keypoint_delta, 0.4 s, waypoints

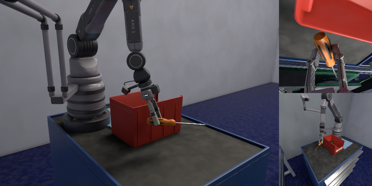R 57 280 719, 33 94 -9, 31 -2 95, 25. Camera 404, 0 26 97, 100 1 0

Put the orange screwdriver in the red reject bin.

R517455533493496492493496435
